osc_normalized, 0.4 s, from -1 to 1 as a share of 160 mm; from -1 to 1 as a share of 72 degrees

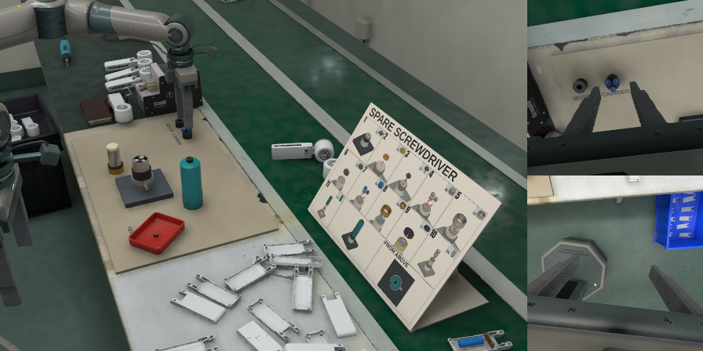R 409 -308 236, 0 0 -100, 0 -100 0, 128. L 723 434 71, -1 -1 -100, 22 -98 1, 54. Base. Camera 651 -1083 897, 16 81 -56, 98 -19 0

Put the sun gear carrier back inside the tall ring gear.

[0.000, 0.000, 0.000, 0.000, 0.000, 0.000, -1.00, 0.002, 0.005, -0.008, 0.000, 0.000, 0.000, 0.16, 0.000, 0.000, 0.000]
